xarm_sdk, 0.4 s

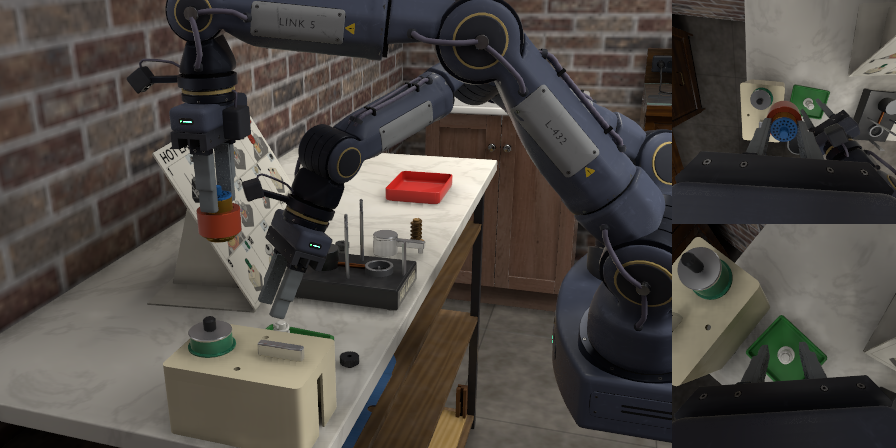R 550 251 92, 31 29 -91, 68 -74 0, 42. L 577 334 271, 0 0 -100, 0 -100 0, 35. Base. Camera 132 1123 555, 32 -88 -34, -94 -34 -3
right.set_servo_cartesian([550.3, 250.8, 92.1, -180.0, -25.1, 42.6])
right.set_gripper_position(323)
left.set_servo_cartesian([577.1, 334.3, 271.4, 179.9, -0.1, -0.1])
left.set_gripper_position(272)
base.move(0.0, 0.0, 0.0)

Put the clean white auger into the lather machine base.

right.set_servo_cartesian([549.3, 248.7, 52.5, -180.0, -25.1, 42.6])
left.set_servo_cartesian([577.2, 334.2, 272.3, 179.9, -0.1, -0.1])
left.set_gripper_position(3)
base.move(0.1, 0.0, 0.0)
